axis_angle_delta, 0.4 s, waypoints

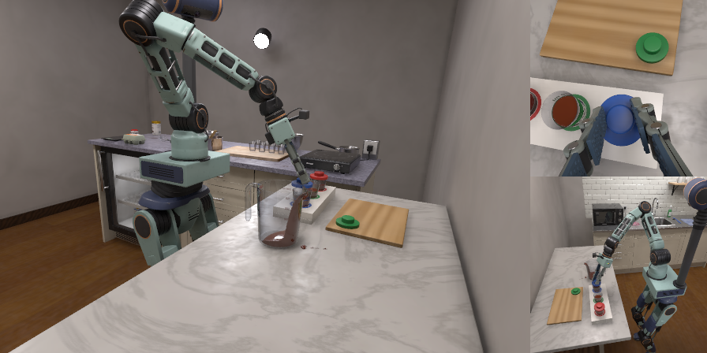R 474 -3 130, 43 19 -88, 41 -91 0, 34. Base. Camera 761 -850 351, -43 87 -25, 89 45 4

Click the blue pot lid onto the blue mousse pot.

position: 0.0 0.0 -2.0; rotation: 0.65 -0.02 0.76 0.4; gripper: 3.1
base: 0.0 0.0 0.0
